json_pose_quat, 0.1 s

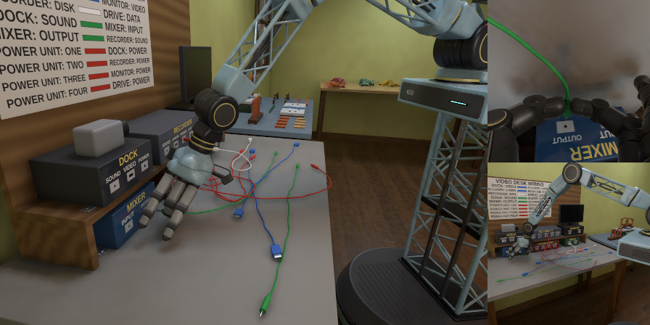R 932 205 34, 40 5 -92, 28 94 17, 4, tips 0 -16 158, 30 95 176, 0 11 161, -30 95 176. Camera 847 884 421, -12 -93 -35, -99 12 2
{"arm": {"position": [0.932, 0.205, 0.034], "rotation": [0.196, 0.156, 0.966, 0.059], "gripper": 0.004, "thumb": [0.000, -0.016, 0.158], "index": [0.030, 0.095, 0.176], "middle": [0.000, 0.011, 0.161], "ring": [-0.030, 0.095, 0.176]}}

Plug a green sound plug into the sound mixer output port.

{"arm": {"position": [0.934, 0.205, 0.034], "rotation": [0.198, 0.153, 0.966, 0.059], "gripper": 0.000, "thumb": [0.000, -0.001, 0.148], "index": [0.030, 0.092, 0.177], "middle": [0.000, -0.013, 0.145], "ring": [-0.030, 0.092, 0.177]}}
